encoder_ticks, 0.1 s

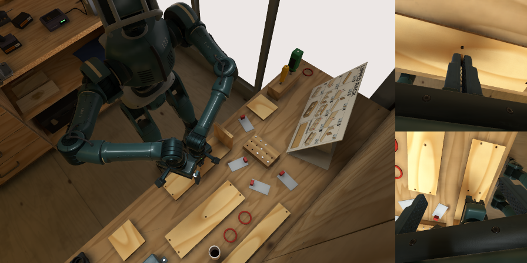R joints 106 43 -101 90 -78 90 111, 507 -224 257, 1 0 -100, -91 -41 -1, 110. L joints 87 -9 -108 64 -85 73 -107, 458 -104 81, 1 0 -100, 1 -100 0, 4. Torso joints 441. Base. Camera 823 -349 1147, -40 28 -87, 68 72 -8
3259,2535,895,3070,1157,3067,3316,110,3041,1949,816,2780,1081,2877,833,4,441,0,0,2048

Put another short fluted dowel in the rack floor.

3259,2535,895,3070,1158,3068,3315,110,3039,1946,816,2781,1079,2875,834,0,441,0,0,2048
